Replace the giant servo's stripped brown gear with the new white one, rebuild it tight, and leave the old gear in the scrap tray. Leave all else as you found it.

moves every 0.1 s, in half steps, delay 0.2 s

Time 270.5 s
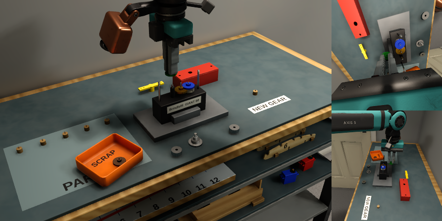C533 R499597441500600500547500412009

R513498481
R508496490
hold
hold
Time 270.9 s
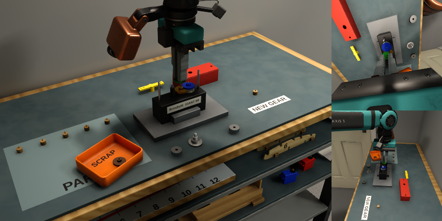C533 R502597435500600500547500412009

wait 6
R502498499
R502500499
R502504499
R502508499
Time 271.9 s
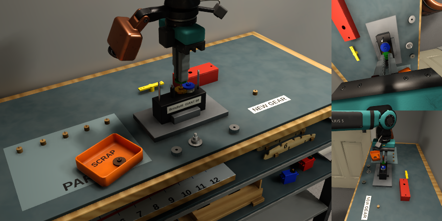C533 R503597434500600500547500412009

R504512498
R504512498
R504514498
R502512499
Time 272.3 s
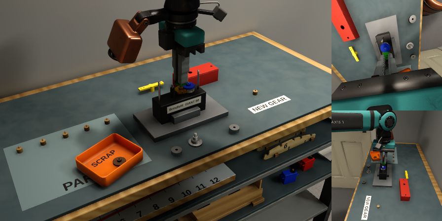C533 R503599434500600500547500412009

R502510499
hold
hold
hold
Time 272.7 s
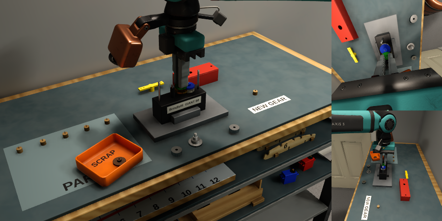C533 R503601434500600500547500412009

R502498499501500502512
hold
hold
R504498498500500500500
R504494498
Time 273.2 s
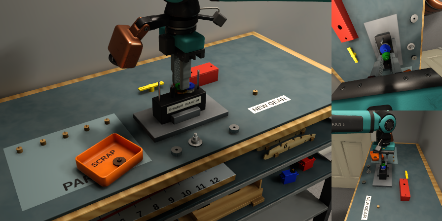C533 R503602434499600500547500412021

R506482493
R508470479
R517468446
R526478411
R534500386
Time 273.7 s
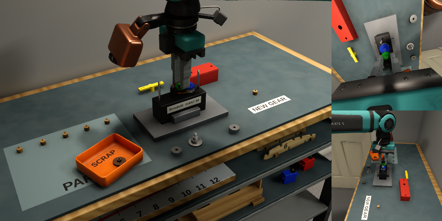C533 R503599433500600500547500412021

R536526381
R530560401
R521580429
R512578459
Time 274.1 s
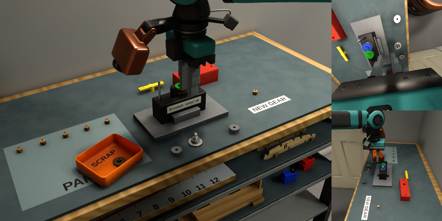C533 R507600417500600500547500412021

R508562479
R505538491
R505520496
hold
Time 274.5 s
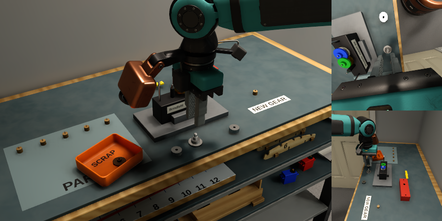C533 R509611411500600500547500412021

hold
hold
hold
hold
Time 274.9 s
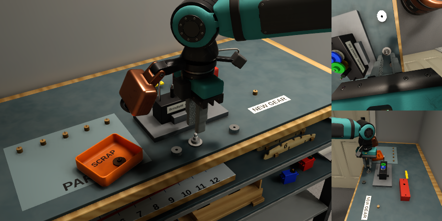C533 R509613410500600500547500412021

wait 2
R502512499
R503526501
R503538501
R503538501
R504530498
hold
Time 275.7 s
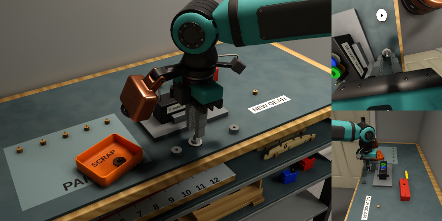C533 R509618410500600500547500412021

R504508498
hold
hold
R502498499500500500478
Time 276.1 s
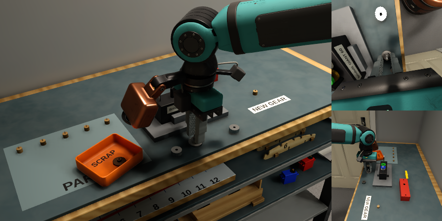C533 R509621410500600500547500412021

hold
hold
hold
hold
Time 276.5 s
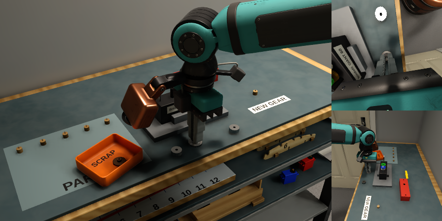C533 R509621410500600500547500412008

hold
R502482499
R502466499
R502436499
R503412501
R497390512
R488382527
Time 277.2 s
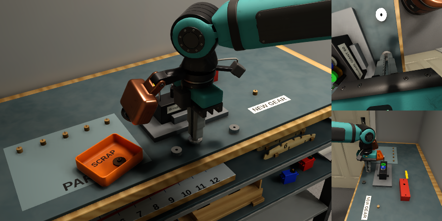C533 R509616410500600500547500412008

R472396554
R458418578
R452450592
R452472594
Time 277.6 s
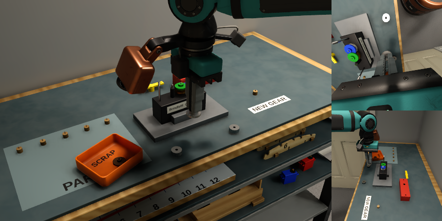C533 R507599415500600500547500412008

R462488576
R474494558
R485496535
R493496519
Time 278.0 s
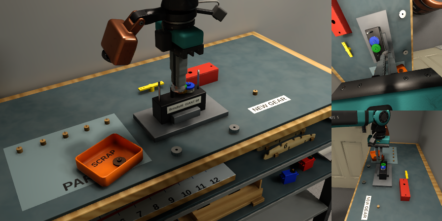C533 R500595428500600499547500412008

hold
hold
hold
hold
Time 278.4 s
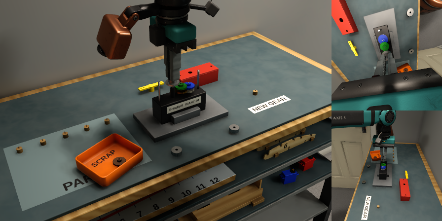C533 R498595432500600500547500412008

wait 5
R502498499
R503500501
R503504501
R503508501
R504510498
R504512498
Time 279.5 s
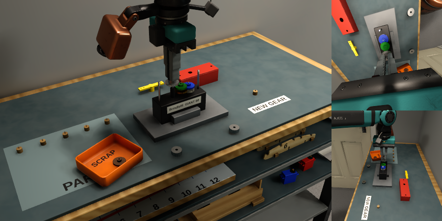C533 R498596432500600500547500412008

R504514498
hold
hold
R502500499
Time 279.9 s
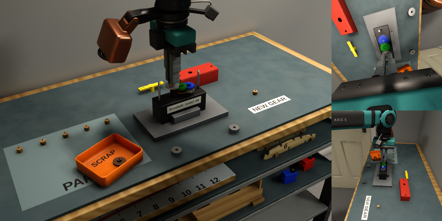C533 R498598432500600500547500412008

hold
hold
R502498499500500500514
hold
hold
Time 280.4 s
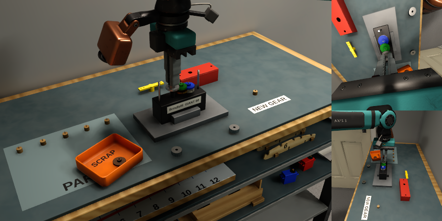C533 R498598432500600500547500412011

hold
R504492498
R504476498
R507464510
R517460538
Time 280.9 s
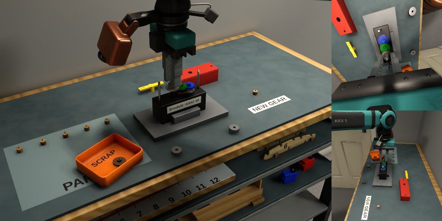C533 R498598432500600500547500412022

R530468572
R543478604
R551488622500500500540
R556494633
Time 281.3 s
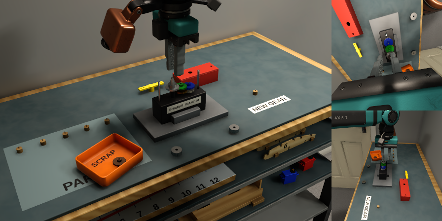C533 R501593440500600500547500412022

R557500636
R557514635
R552536626
R544564603
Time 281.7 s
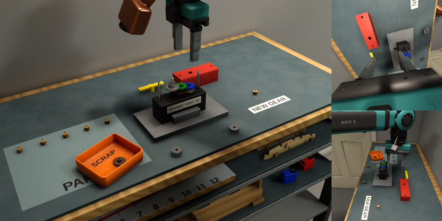C533 R509593460500600499547500412062

R534580575
R522578543
R513562523
R506540508
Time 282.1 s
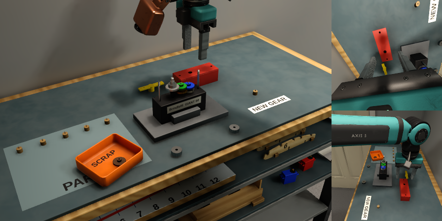C533 R514604474500600499547499412062

R503522503
hold
hold
hold
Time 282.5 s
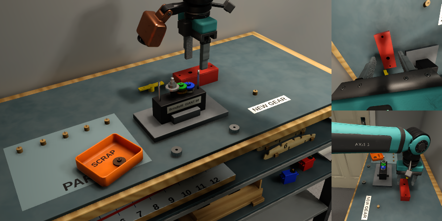C533 R515609475500600500547500412062

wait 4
R504512498
R504530498
R504544498
R504548500
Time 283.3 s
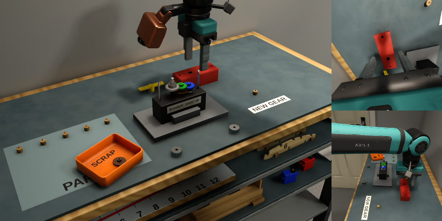C533 R515611475500600500547500412062

R503536501
R502522499
R502510499
hold
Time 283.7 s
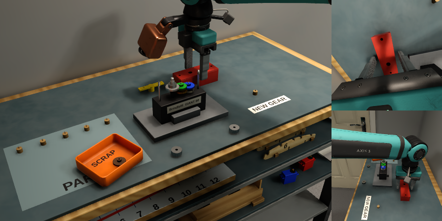C533 R515618475500600500547500412062

hold
R504498498501500502472
hold
hold
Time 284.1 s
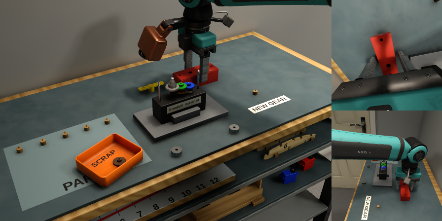C533 R515618475500600500547500412059

R502496499
hold
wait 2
R502482499
R502466499
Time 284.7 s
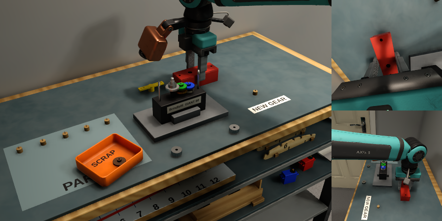C533 R515618475499600500547500412043

R504438498
R504416498
R502390495
R495372489
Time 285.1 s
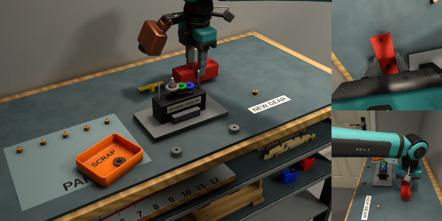C533 R515612475499600500547500412043

R479372468
R461386443
R440418415
R427450397
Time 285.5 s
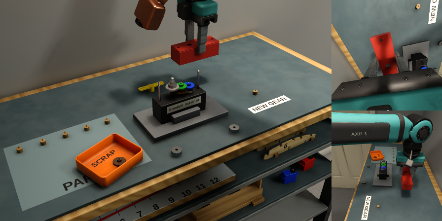C533 R513594472499600500547500412043

R422476390
R425490393
R439494413
R455496435
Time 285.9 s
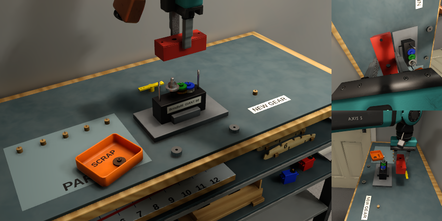C533 R501588456500600500547501412043

R473496460
R486496478
R494496487500500500500
hold
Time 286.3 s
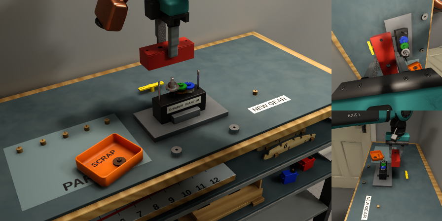C533 R495588448500600500547500412043

hold
hold
hold
hold
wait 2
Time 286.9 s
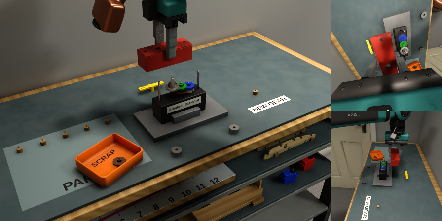C533 R494588447500600500547500412043

hold
R509496487
R518496472
R531496447
R541498431
R540510429
R536522440
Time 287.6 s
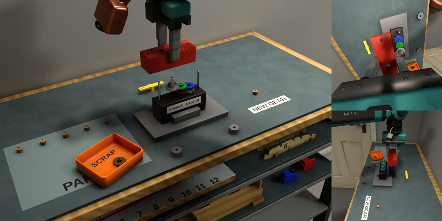C533 R498588442500600500547500412043

R524532461
R512538479
R507536490
R505534496
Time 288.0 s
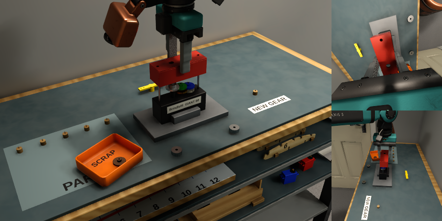C533 R502592434500600500547500412043

R504526498
R504516498
hold
hold
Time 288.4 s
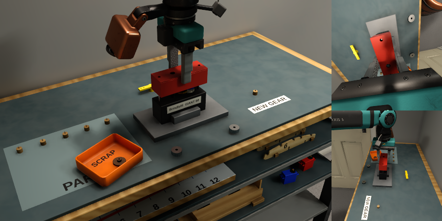C533 R502597434500600500547500412043

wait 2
R502498499
R502502499
R502504499
R504508498
R504510498
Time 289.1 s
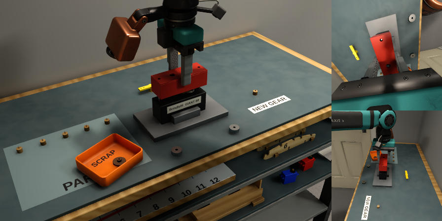C533 R502598434500600500547500412043

R504512498
R502514499
R502514499
R502514499
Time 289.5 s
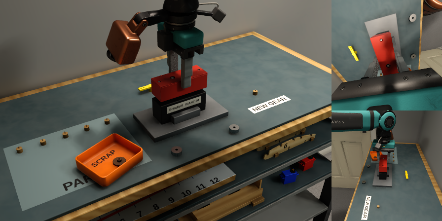C533 R502600434500600500547500412043

hold
hold
hold
hold
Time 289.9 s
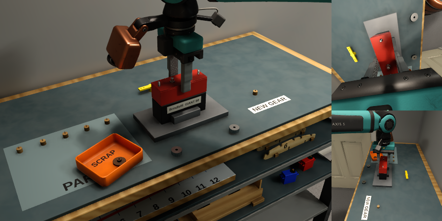C533 R502602434500600500547500412043

hold
R502498499500500500519
hold
hold
hold
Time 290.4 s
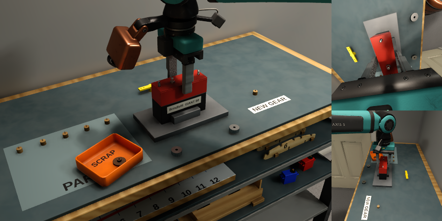C533 R502602434500600500547500412062

R504490498
R504476498
R505460498
R511444495
R529444487
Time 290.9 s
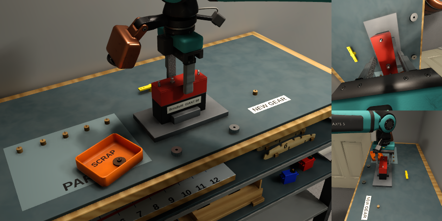C533 R502600434500600500547500412062

R564456471
R594472455
R619488442
R624508439500500500472
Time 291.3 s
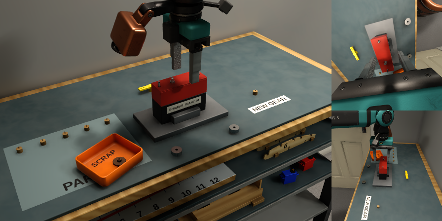C533 R508593431500600500547500412062

R619538442
R601570452
R574594464
R547600479
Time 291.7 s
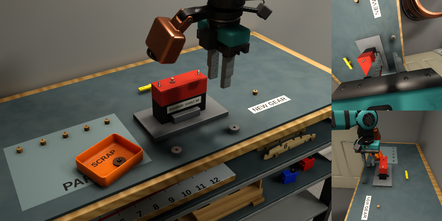C533 R526597422500600500547500412034

R526588488
R513564494
R507538497
R504518498
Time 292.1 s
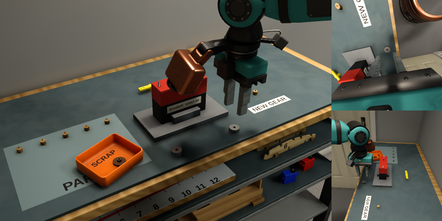C533 R532611420500600500547500412034

hold
hold
hold
hold
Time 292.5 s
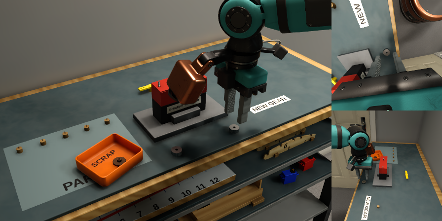C533 R532614419500600500547500412034

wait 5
R504516498
R504534500
R504548500
R504550500
R502538499
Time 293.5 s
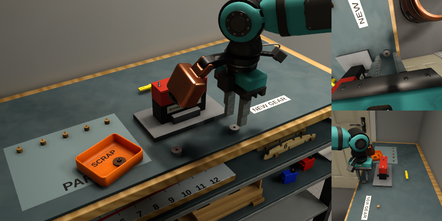C533 R532618419500600500547500412034

R502524499
hold
hold
hold
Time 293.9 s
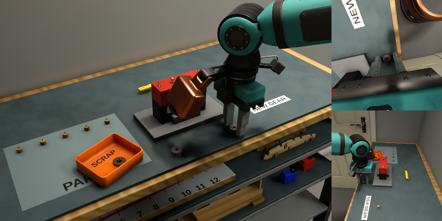C533 R532623420500600500547500412034

R502498499500500500481
hold
hold
hold
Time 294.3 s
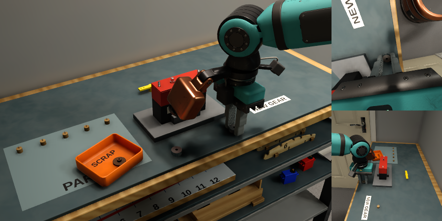C533 R532623420500600500547500412021

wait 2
R504482498
R504462498
R504430498
R502404499500496500500
R497382503500480500500
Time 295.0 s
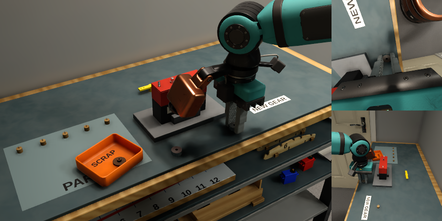C533 R532619419500600500547500412021

R492374510500456500500
R483388521500420500500
R475410531500388500500
R465436540500366500500
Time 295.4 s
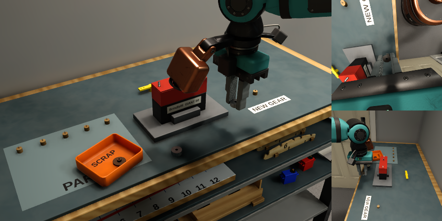C533 R531602421500600500562500422021

R460456547500356500500
R457474550500352500500
R453484552500350500500
R450492555500350500500
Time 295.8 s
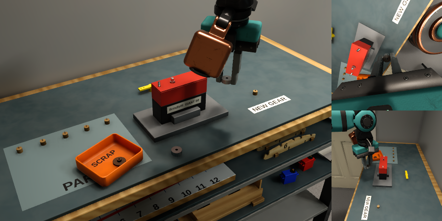C533 R525594427500600500598500482021

R448494559500356500500
R452498555502380499500
R461498544502410499500
R474498529502446499500
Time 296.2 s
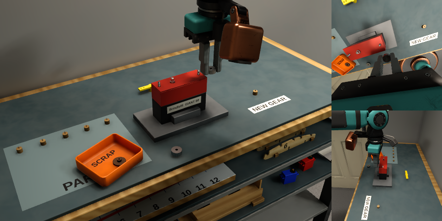C533 R517593436500600499584500554021

R486496517
hold
R499496503
hold
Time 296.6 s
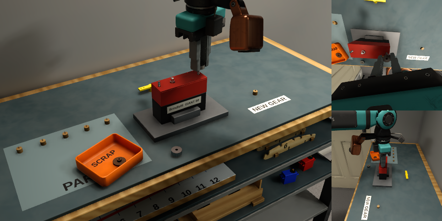C533 R513593440501600500569500572021

hold
R502498499
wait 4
R502498499
R502500499
R502504499
R502508499
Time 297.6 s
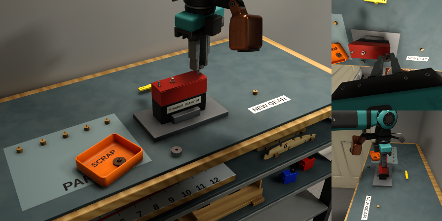C533 R513593440501600500569500572021

R502512499
R502512499
R504512498
R504508498
